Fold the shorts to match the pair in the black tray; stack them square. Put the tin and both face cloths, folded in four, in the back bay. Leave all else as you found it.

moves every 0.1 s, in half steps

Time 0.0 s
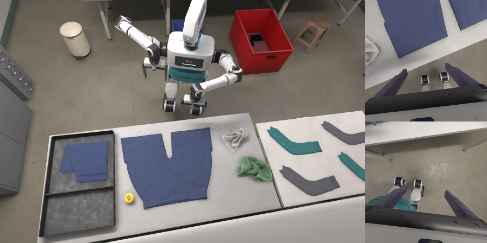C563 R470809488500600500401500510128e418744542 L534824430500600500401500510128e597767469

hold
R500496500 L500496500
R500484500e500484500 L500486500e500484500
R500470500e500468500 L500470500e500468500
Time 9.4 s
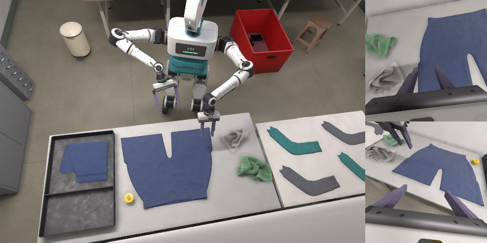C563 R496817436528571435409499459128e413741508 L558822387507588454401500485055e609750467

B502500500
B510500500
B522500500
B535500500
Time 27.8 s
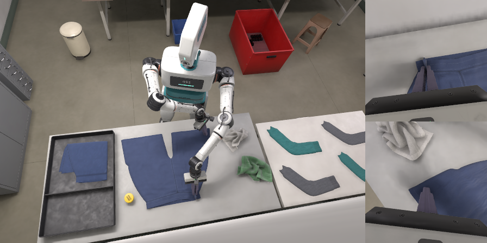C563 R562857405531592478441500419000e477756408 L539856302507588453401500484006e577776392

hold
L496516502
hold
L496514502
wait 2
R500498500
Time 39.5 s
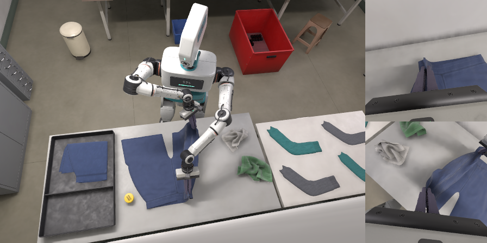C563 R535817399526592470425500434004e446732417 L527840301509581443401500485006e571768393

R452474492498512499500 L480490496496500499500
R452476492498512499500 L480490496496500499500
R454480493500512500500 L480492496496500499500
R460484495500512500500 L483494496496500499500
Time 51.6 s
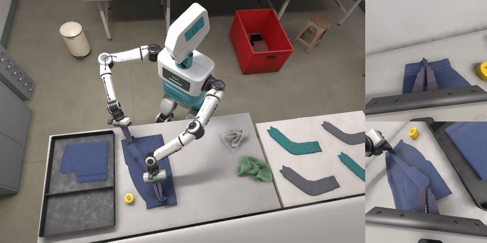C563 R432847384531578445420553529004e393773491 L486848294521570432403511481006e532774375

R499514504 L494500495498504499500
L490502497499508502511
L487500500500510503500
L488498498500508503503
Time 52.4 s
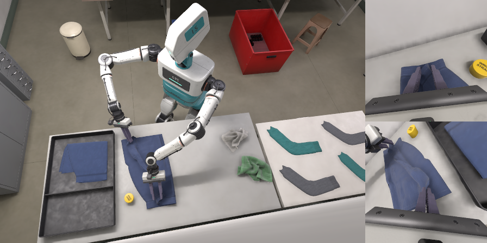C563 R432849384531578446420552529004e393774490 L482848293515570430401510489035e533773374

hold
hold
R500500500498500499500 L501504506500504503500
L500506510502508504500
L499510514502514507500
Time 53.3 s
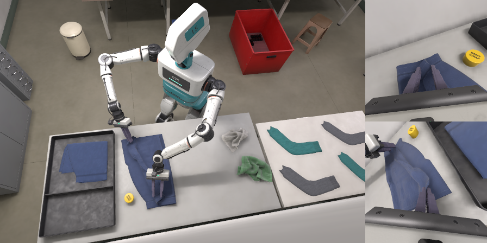C563 R432849384532578445420553529004e392774491 L481850297497572431400502507035e546769370

L479502493499516504500
L473502488499516504500
L469500485499514504500
L467500486499514504500
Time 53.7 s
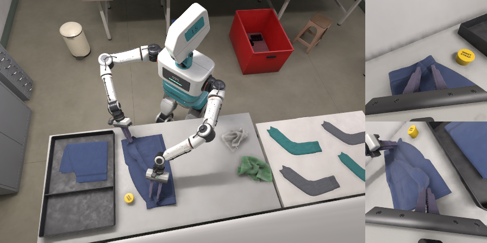C563 R432849384531578445420553529004e392774491 L475851295486571431402500519035e546770370

L466498488499514504500
L472498487500512503500
L476500488500508503500
L476500488499506502500
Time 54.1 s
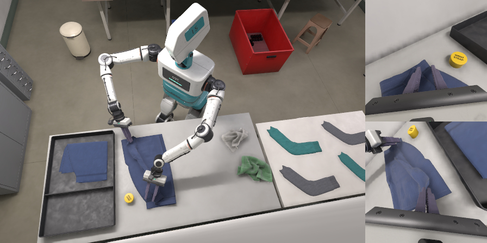C563 R432849384531578445420553529004e392774491 L469851292479571433404497528035e544773370

L475500490499508502500
L476498488499508502500
L476500488499506502500
L476498488499506502500
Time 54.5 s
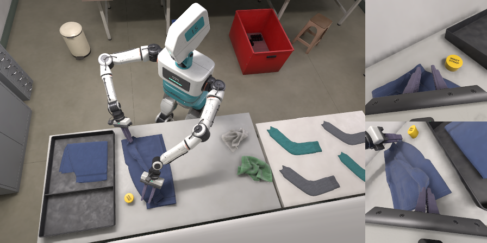C563 R432849384531578445420553529004e392774491 L463851290474570433406497533035e540775372

L479498491499506502500
L485500493
L491500495500504500500
L494500498
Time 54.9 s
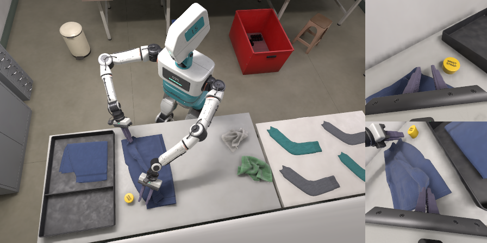C563 R432849384532578445420553529004e392774491 L460850288472570434407496536035e537777373

L498500499
hold
hold
L504492501500494500497
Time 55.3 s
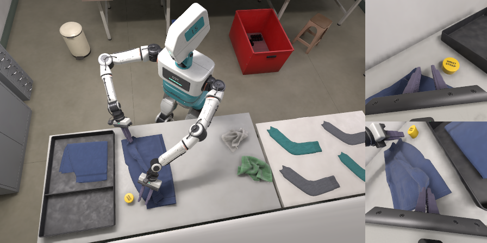C563 R432849384532578445420553529004e392774491 L460850288472570434407496536035e537778373

L507484504501490498500
L512474507503484497500
L518468510504478495500
L525470513505474494486
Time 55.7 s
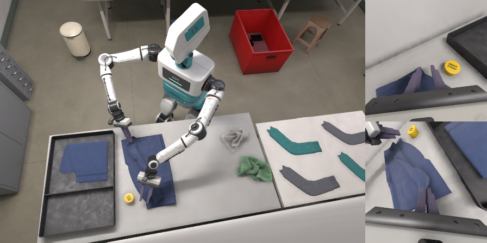C563 R432849384532578445420553529004e392774491 L463844290483572432403498523021e535774374

L529472516507474495480
L530480517505474497500
L533490520505476497500
L540500527505482497500
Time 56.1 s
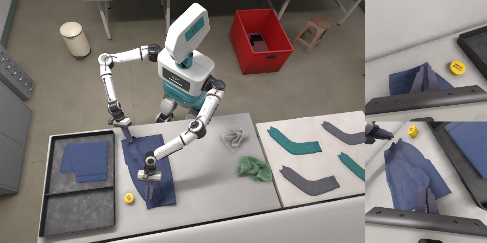C563 R432849384532578445420553529004e392774491 L470841294497575433400500504012e535769374

L547500531504486498496
L552502538504488501500
L553504539504488501500e544468487
L555506537506488499500
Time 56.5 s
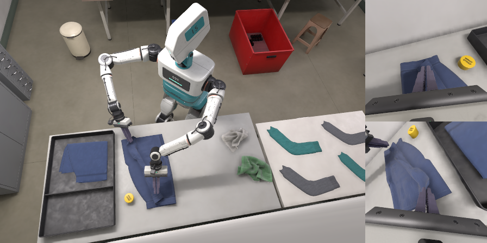C563 R432849384532578445420553529004e393774491 L482841302503576435400500495005e544763371

L550506536506488499495
L543508530506488499500
L535510524503488500500
L521516515503490500500
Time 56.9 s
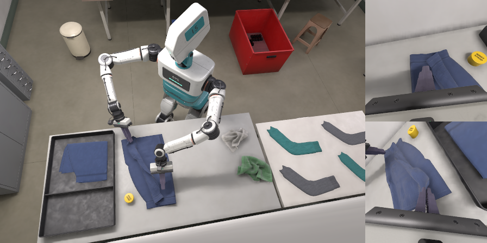C563 R432849384532578445420553529004e393774491 L490843308508578438401500486000e551760369

L511524506
L504536501
L501544498
L500540500
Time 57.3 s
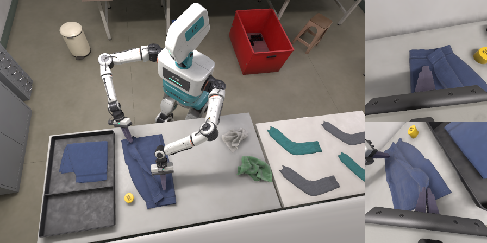C563 R432849384531578445420553529004e393774491 L491851308509579439401500485000e550764369

L500528500
L500514500
hold
hold
L494500501
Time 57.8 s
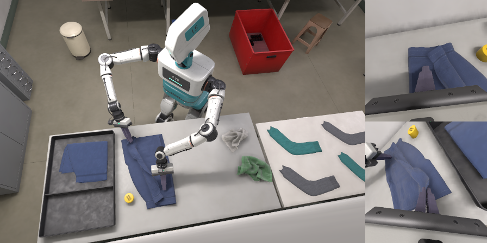C563 R432849384532578445420553529004e393774491 L492854308509579439401500485000e549766369

L490500497
L483502496
L477502494
L475500492
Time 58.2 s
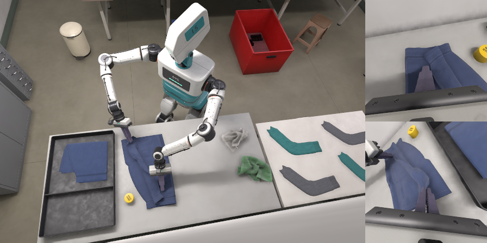C563 R432849384531578445420553529004e393774491 L488854308509579439401500485000e545768370

L475500492
L475500492
L475500492
L475500492500502500500
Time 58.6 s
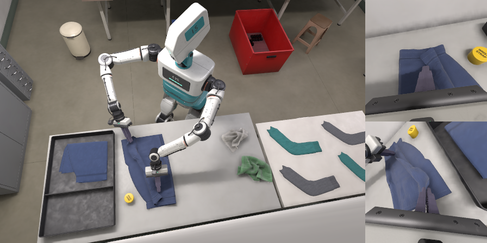C563 R432849384531578445420553529004e393774491 L482854306509579439401500485000e540770372

L475498490497506500500
L475496490496508499500
L475498490496508499500
L475496490496508499500
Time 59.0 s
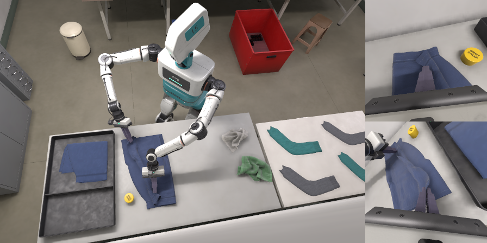C563 R432849384531578445420553529004e393774491 L477854304507577437401500490000e535772374

L478496489497508500500
L481496492497506500500
L487498494497504500500
hold
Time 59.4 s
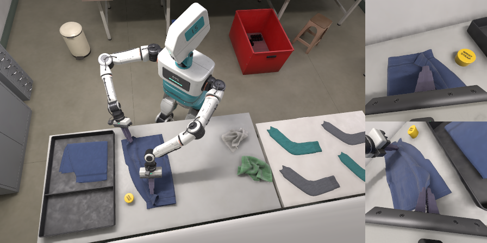C563 R432849384531578445420553529004e393774491 L473853302504576435400500494000e533773375

L498500499
hold
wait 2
L494500498499504502500
L489500494497508500500
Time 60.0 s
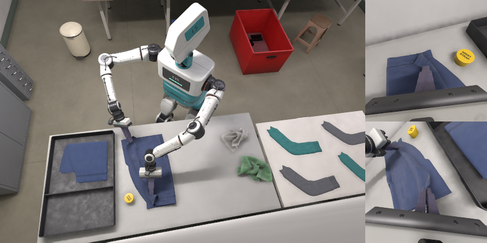C563 R432849384532578445420553529004e393774491 L472853302503576435400500496000e533773375

L483498489494510501500
L477498487494514501500
L473498486494516501500
L473496483492516501500
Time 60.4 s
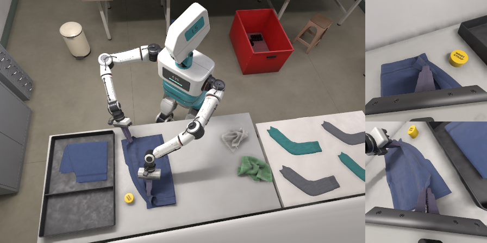C563 R432849384531578445420553529004e393774491 L467853299496573432400500506000e532774375

L474496481494516501500
L472496480496516502500
L471496479496514502500
L470496480497512500500
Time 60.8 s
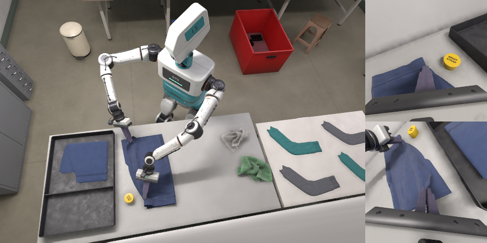C563 R432849384531578445420553529004e393774491 L461852294487570430402500517000e530777376

L473494483500512500500
L479494485499512502500
L484492492497510500500
L490488497
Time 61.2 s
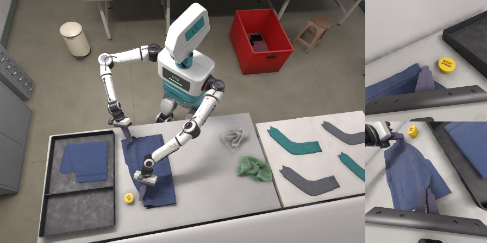C563 R432849384531578445420553529004e393774491 L456851291481570431403500526000e528779378

L494478498500502500500
L497474500
L497472503
L496470505
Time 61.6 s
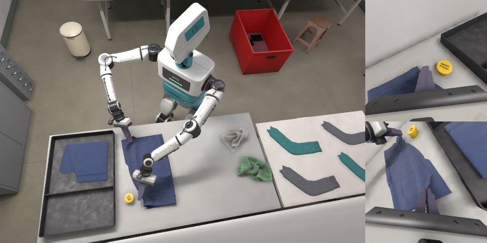C563 R432849384532578445420553529004e393774491 L455846292481570431404500527000e528776377

L499474504
L499482504
hold
L500498500
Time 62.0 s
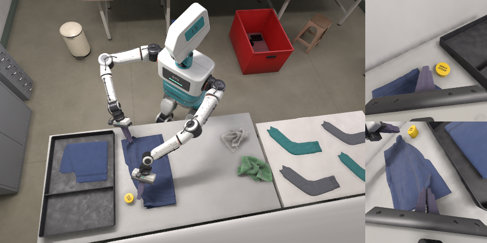C563 R432849384532578445420553529004e393774491 L455841292481569431404500527000e529773377

hold
hold
R499502502502500501510 L503492505
R499504502505502504516 L507484511
R499506502505502507500 L513472516
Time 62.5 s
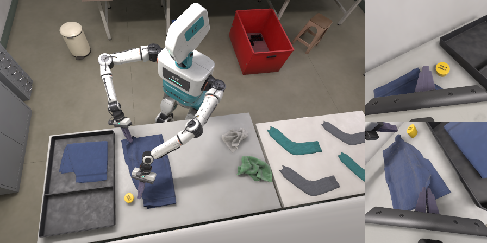C563 R431849385530579446420551530004e393774490 L456839293481569431404500526000e531771376

R499508502505504509519 L516466521503500500500
R493508505510506513500 L525460526507496498500
R486508507513508519500 L530460533510494498500
R481506510515510523500e513462469 L535460536510492498500
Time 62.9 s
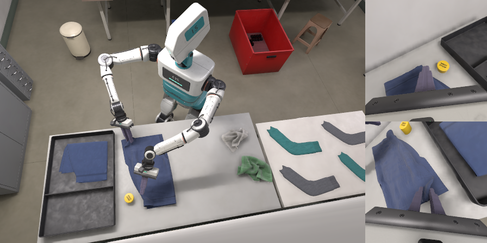C563 R430851386520585451416541537023e394770486 L461831299483572433403500524000e539762373

R476504514515510523500 L538462536510492498510
R473502514510508519500 L538466539513490497508
R470502517507506514500 L538472542513490497518
R468500520505504507500 L541474544513488497500
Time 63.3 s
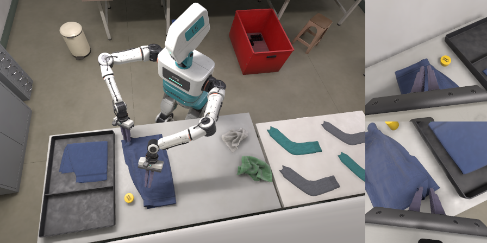C563 R424852389504591458414525545023e396764483 L469823308488578438402499518010e547753372

R465500523 L543474546513486497519
R465500523 L540476546514486499500e526468503
R467500522500500500503 L540480549514488499526
R473498520 L542480550513488497500
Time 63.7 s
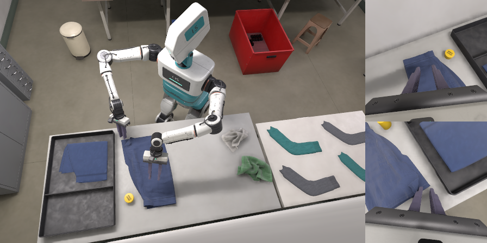C563 R417852394503591458414524546023e393764489 L478818318495583445400499508040e554747372

R483496517500498500506 L540480549514486499511
R490492512502494504500 L539482550514486499500
R495486509504492508510 L538484552514488499511
R498476509505492509500e505474494 L538484552516490500500
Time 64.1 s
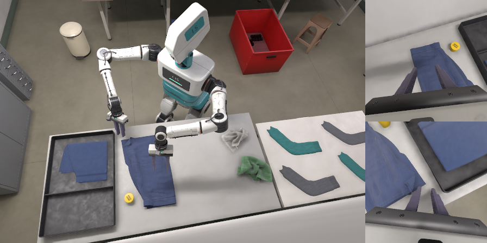C563 R414850397502591460412521543033e392763492 L487814330500588453400499498062e560743372

R501468508505492509503 L538484552514490501511
R502458507505490509500 L538486552513488500500
R502454507505490509503 L536486553514488499508
R505454504505492507500 L533488548513490500500
